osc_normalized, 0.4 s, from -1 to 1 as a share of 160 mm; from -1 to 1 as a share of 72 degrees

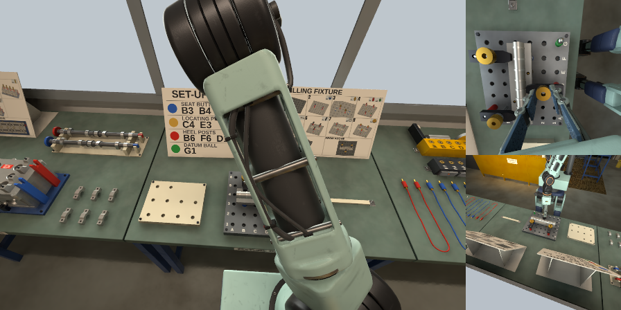R 338 38 103, 0 0 -100, -96 -27 0, 33. Base. Camera -4 139 788, 63 4 -77, 6 -100 0

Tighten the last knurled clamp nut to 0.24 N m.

[0.000, 0.000, 0.000, 0.000, 0.000, -0.006, 0.31, 0.000, 0.000, 0.000]
